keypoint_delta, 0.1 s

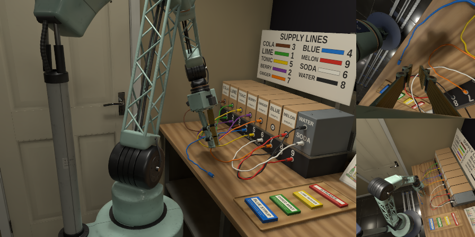R 176 516 1213, 27 93 -25, 63 2 78, 25. Base. Camera 638, 1 32 95, 100 -2 0

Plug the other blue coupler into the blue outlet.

R487511452485502499494502491 B500500500
